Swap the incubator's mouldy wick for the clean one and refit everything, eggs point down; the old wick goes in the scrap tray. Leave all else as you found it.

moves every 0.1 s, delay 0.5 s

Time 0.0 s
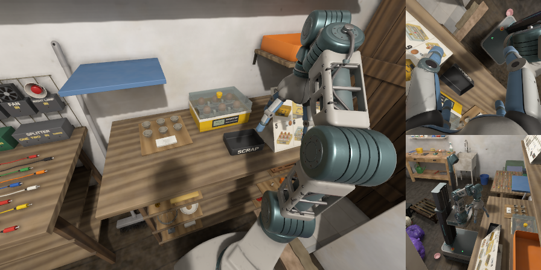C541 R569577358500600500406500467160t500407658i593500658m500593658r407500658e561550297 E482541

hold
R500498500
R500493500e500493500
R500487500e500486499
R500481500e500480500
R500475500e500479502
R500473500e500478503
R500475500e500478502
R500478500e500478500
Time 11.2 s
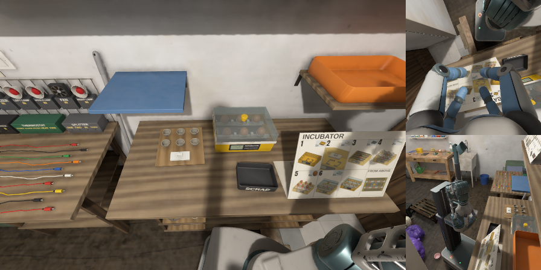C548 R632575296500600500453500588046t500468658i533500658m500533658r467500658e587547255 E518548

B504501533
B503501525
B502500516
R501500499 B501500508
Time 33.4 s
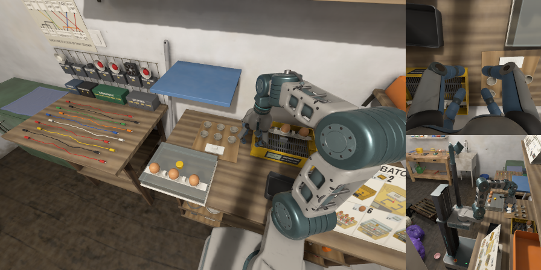C548 R557630367501600503453498588058t500462657i538500657m500539658r462500657e567548295 E518548

R547502530
R547502531502500499500
R545502531
R542501530
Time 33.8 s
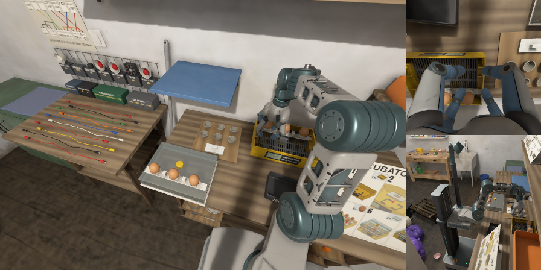C548 R578630379501600504453497588058t500462657i538500657m500539658r462500657e573551304 E518548

R533501525
R523501518
R512500509
hold
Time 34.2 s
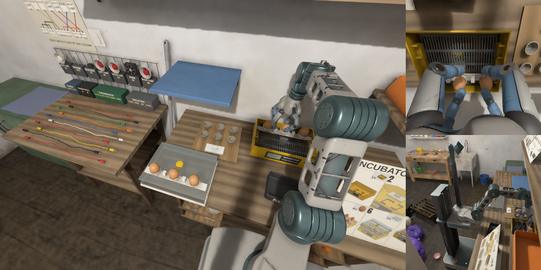C548 R598631392502600505453496588058t500462657i538500657m500539658r462500657e580557317 E518548

hold
hold
hold
R500500501501500500500
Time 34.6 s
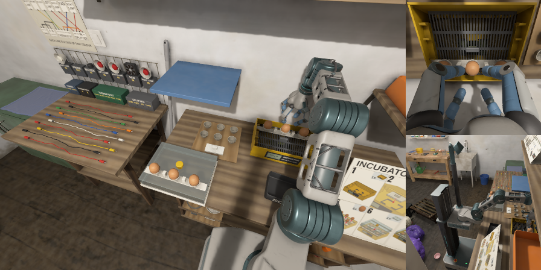C548 R611631401502600505453496588058t500462657i538500657m500539658r462500657e587567328 E518548

hold
R500500500
R499502499499500500500
R499512497496500501500
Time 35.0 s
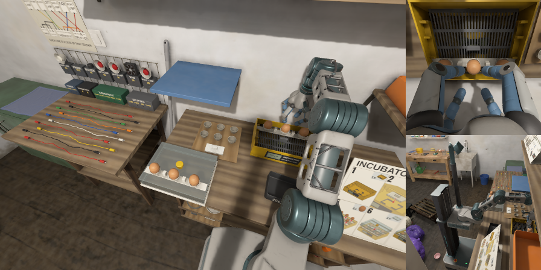C548 R611631401502600506453496588058t500462657i538500657m500539658r462500657e588568329 E518548

R498524495493500502500
R499534496
R499538498t500504500i496500500m500496500r504500500
R499536499t500504499i494500498m500493498r505500499
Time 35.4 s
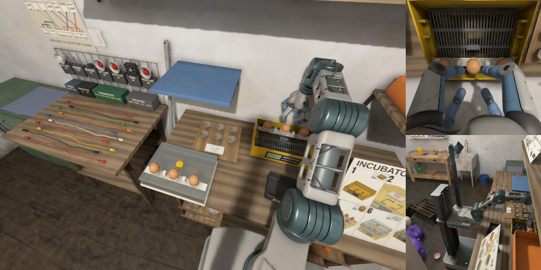C548 R611631402502600507453495588058t500462657i538500657m500539658r462500657e588568329 E518548

R500529500t500503500i497500500m500497500r503500500
R500517500500500500500t500505499i493500498m500492498r507500498
Rt500499501i502500501m500501501r499500501
Rt500504499i493500498m500493498r507500498
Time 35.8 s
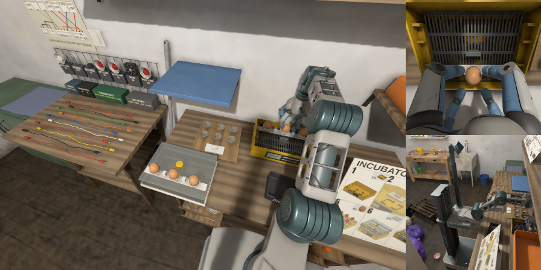C548 R611642400500600500453500588058t500462657i538500657m500539658r462500657e588571331 E518548

Rt500504501i498500501m500497501r502500501
Rr503500501
Rt500499500i502500501m500502501r498500501
Rt500504497i493500497m500494497r507500497
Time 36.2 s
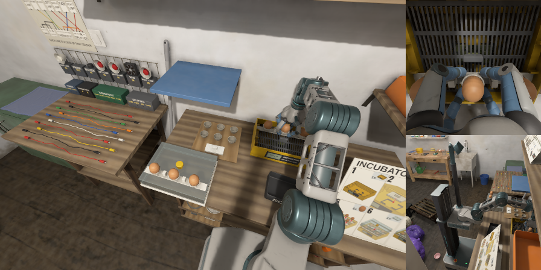C548 R610653400500600500453501588046t500467657i532500656m500532657r468500656e589573333 E518548

Rt500510495i485500494m500484493r515500494
Rt500514494i479500490m500479490r521500490
R500498500i481500491m500481491r519500491
R500492500i481500492
R500485500r518500492
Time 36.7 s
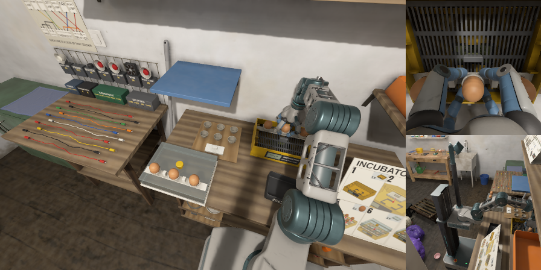C548 R610652400500600500453500588043t500469658i531500657m500530657r469500657e589573333 E518548

R500477500
R498471498
R484472491
R467479482
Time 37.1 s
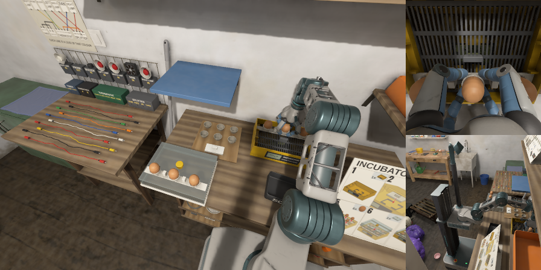C548 R610652400500600500453500588038t500471656i528500656m500528656r472500656e589573332 E518548

R456489477
R453497474
R453501473e483480473
R452501473
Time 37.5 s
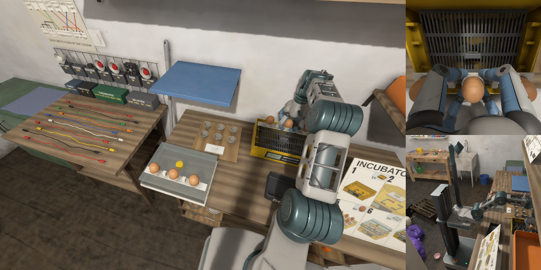C548 R610643399500600500453500588038t500471656i528500656m500528656r472500656e588571331 E518548

R453500473
R452500474
R452501474
R452501475
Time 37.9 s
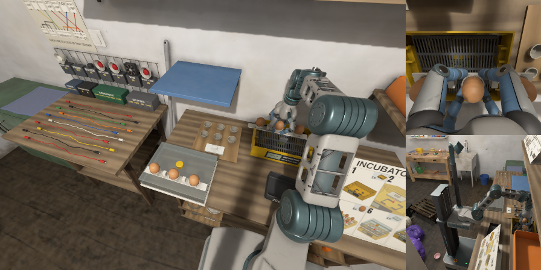C548 R592639389501600500453500588038t500471656i528500656m500527656r472500656e580559321 E518548

R451501476
R450501477
R450501478
R450501480
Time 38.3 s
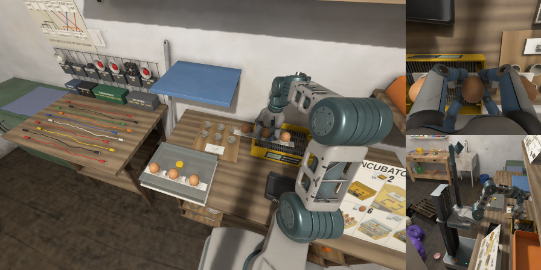C548 R572640378501600501453500588038t500471656i528500656m500527656r472500656e573553310 E518548

R449501482
R448500484
R448501486
R447501489
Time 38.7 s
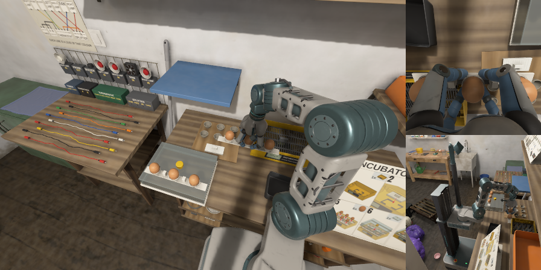C548 R551641367501600500453500588038t500471656i528500656m500527656r472500656e566549302 E518548

R447501492
R446501495
R446501498
R446501502
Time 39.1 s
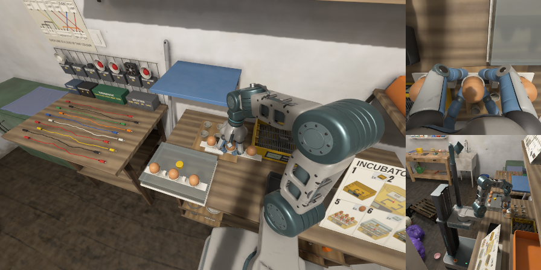C548 R529641359501600500453500588038t500471656i528500656m500527656r472500656e559548299 E518548

R448502504
R451504506500499501500
R461508505
R472513504
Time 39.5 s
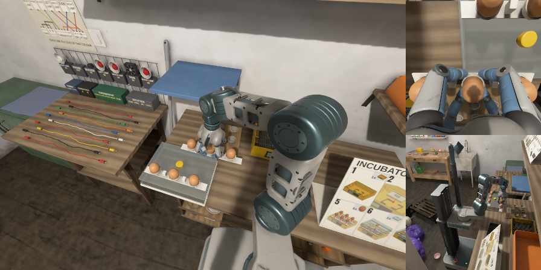C548 R507642356501600500453501588038t500471656i528500656m500527656r472500656e548549302 E518548

R485517502
R494518501
R499511500
R500503500
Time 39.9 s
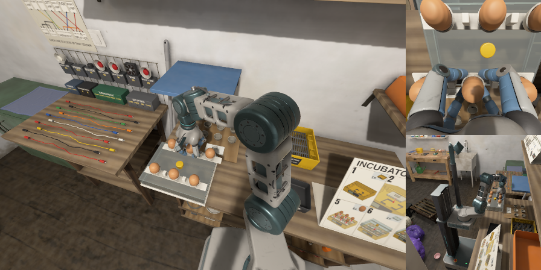C548 R485644357501600499452501588038t500471656i528500656m500528656r472500656e533552308 E518548

hold
hold
R501501500t500506498i490500496m500491496r509500496
Rt500501500i499500500m500500499r499500500
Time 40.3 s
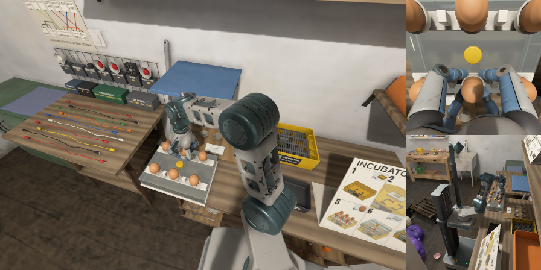C548 R479651358501600499452501588038t500471656i528500656m500527656r472500656e525555312 E518548

Rt500498500i502500500m500502500r498500500
Rt500496500i504500500m500504500r496500500
Rt500492500i508500500m500508500r493500500
Rt500492501i509500501m500509501r492500501
Rt500495501
Rt500498501m500504501
R500496500r498500501
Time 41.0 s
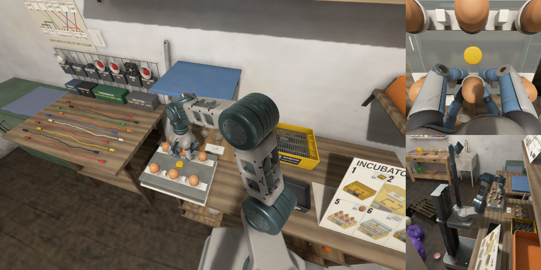C548 R479651358500600500452500588041t500470656i530500656m500529656r470500656e525555312 E518548

R500490500
R500481500
R500473500
R500467500
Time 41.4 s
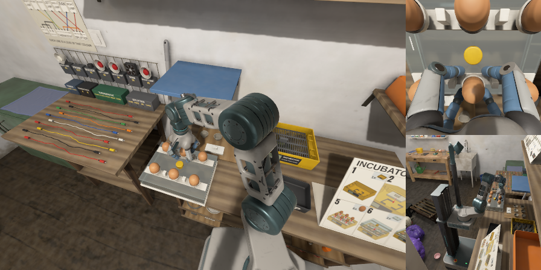C548 R479651358500600500452500588057t500462657i538500657m500537656r463500657e525555312 E518548

R500463500
R510466497t500511500i489500500m500489500r512500500
R529476492
R546487489t500504500i495500500m500496500r504500500
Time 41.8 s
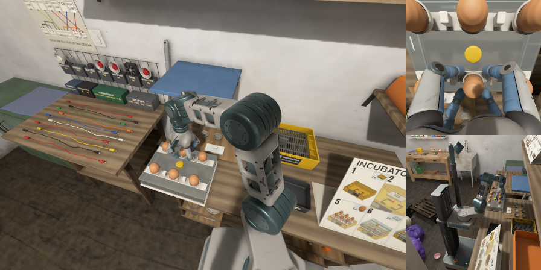C548 R479647358500600500452500588059t500461657i539500657m500539657r461500658e526555311 E518548

R553496488t500505498i493500498m500493498r508500497
R555503491t500502500i497500500m500497500r502500500
R556505495t500505499i493500498m500493498r509500498
R557504498t500509497i486500495m500487495r514500495
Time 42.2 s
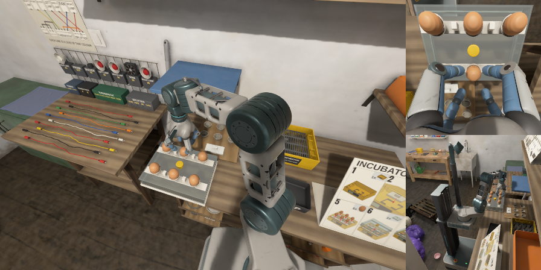C548 R481633358500600500452500588055t500463657i538500657m500538657r462500658e530552307 E518548

R557504501t500499501i501500501m500502501r499500501e531498488
R557505505t500502499i496500499m500497499r503500499e528499492
R556506509t500495502i507500503m500507503r492500503
R555506512m500504502
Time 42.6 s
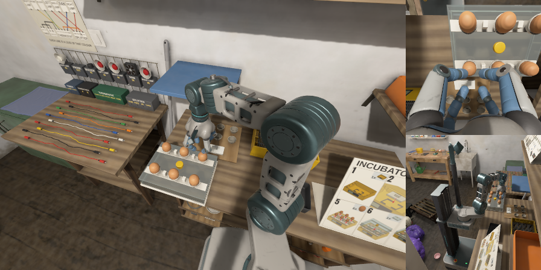C548 R501630354500600500452500588037t500472656i528500657m500528656r473500656e546548299 E518548

R554506514
R554506517
R553506519
R552506520
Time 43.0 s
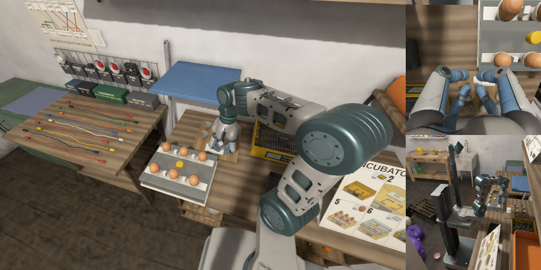C548 R525632355500600500452500588030t500475656i523500656m500524655r478500656e559547294 E518548

R552506521501501499500
R552506523
R551506524
R551507524
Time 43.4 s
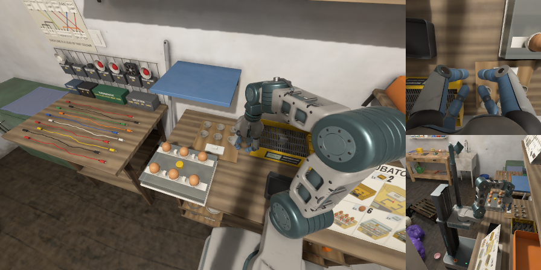C548 R549635361500600499452500588036t500473657i527500657m500527657r473500657e566548295 E518548

R551507524
R550506524
R549506523
R543505520
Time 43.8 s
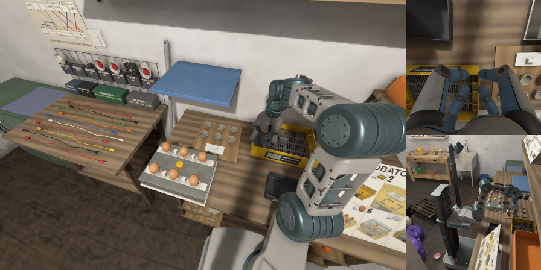C548 R571637370500600499453500588036t500472657i527500657m500527657r473500657e573550302 E518548

R533504515
R520502510
R508501505
hold
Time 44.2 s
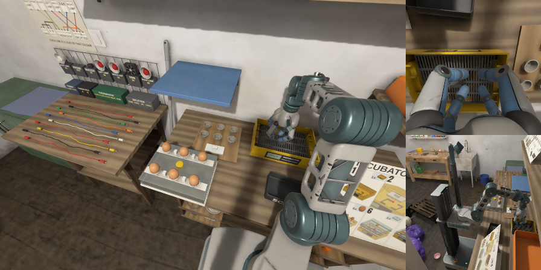C548 R592640381500600499453501588036t500472657i527500657m500527657r473500657e580555313 E518548

hold
hold
hold
R499514499
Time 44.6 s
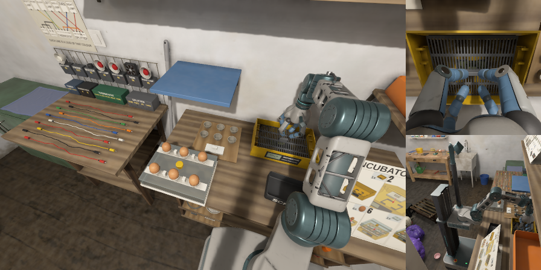C548 R607642387500600499453500588036t500472657i527500657m500527657r473500657e587561320 E518548

R499527499t500504500i497500500m500496500r503500500
R500533499t500503499i495500498m500495498r505500498
R500530499500500501500t500503500i497500500m500497500r503500500
R500518499t500504499i493500498m500494498r507500498
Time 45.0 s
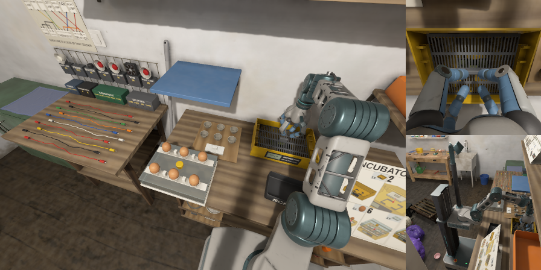C548 R607642388500600500453500588036t500472657i527500657m500527657r473500657e587561320 E518548

Rt500501501i500500501m500500501r500500501
R500500500t500504499i494500498m500494498r506500498
Rt500507497i489500495m500489495r511500495
Rt500512494i482500491m500482491r518500491
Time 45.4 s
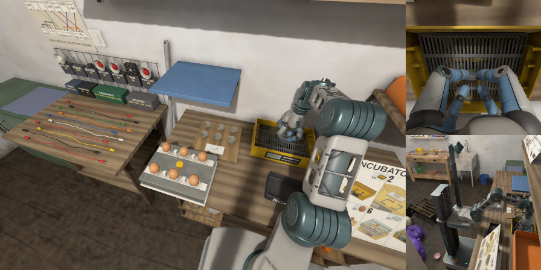C548 R607651388500600500453500588031t500475657i525500657m500525657r475500657e588563322 E518548

Rt500512494i482500490m500482490r518500490
Rt500510495m500483491r517500491
R500498500i483500491
R500490500
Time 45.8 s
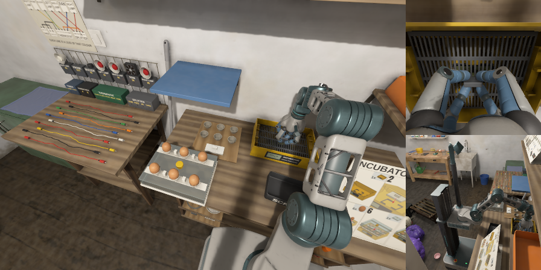C548 R607656388500600500453500588025t500478657i521500656m500522656r478500656e589564323 E518548

R500480500
R500469500
R498463499500499500500
R490468491500496500500
R481479482500491500500
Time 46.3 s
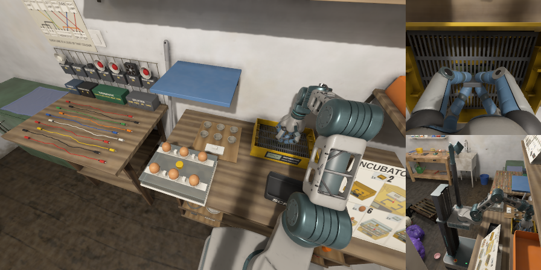C548 R607656387500600500453500588018t500481655i518500655m500518655r482500655e589564323 E518548

R477490479499486500500
R477497479499482500500
R475501477500481500500
R473501474500481500500
